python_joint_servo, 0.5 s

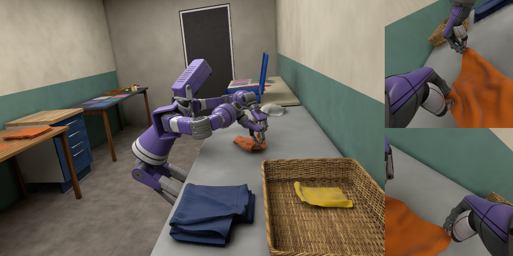R joints 134 52 -90 119 -122 85 -99, 560 -173 74, 4 0 -100, 97 -22 4, 0, tips 15 49 121, 21 55 125, 4 55 125, -13 52 121. L joints 122 35 -75 98 82 -64 6, 577 15 74, 5 0 -100, -54 84 -3, 0, tips 16 -45 121, 21 -58 125, 4 -55 123, -13 -53 122. Torso joints 255. Base. Camera 561 -1602 608, -23 93 -28, 97 20 -12
right.servo_j([2.338, 0.904, -1.579, 2.082, -2.133, 1.487, -1.722])
right.gripper.move(0.000)
right.move_thumb(0.015, 0.049, 0.121)
right.move_index(0.021, 0.055, 0.125)
right.move_middle(0.004, 0.055, 0.125)
right.move_ring(-0.013, 0.052, 0.121)
left.servo_j([2.128, 0.608, -1.316, 1.713, 1.429, -1.117, 0.097])
left.gripper.move(0.000)
left.move_thumb(0.016, -0.045, 0.121)
left.move_index(0.021, -0.058, 0.125)
left.move_middle(0.004, -0.055, 0.123)
left.move_ring(-0.013, -0.053, 0.122)
torso.move(0.255)
base.move(0.000, 0.000, 0.000)

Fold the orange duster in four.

right.servo_j([2.398, 0.921, -1.530, 2.063, -2.089, 1.470, -1.831])
right.move_thumb(0.017, 0.058, 0.117)
right.move_index(0.020, 0.046, 0.121)
right.move_middle(0.004, 0.052, 0.122)
left.servo_j([2.223, 0.648, -1.324, 1.809, 1.291, -1.177, 0.439])
left.move_thumb(0.017, -0.054, 0.117)
left.move_index(0.021, -0.049, 0.121)
left.move_middle(0.004, -0.053, 0.123)
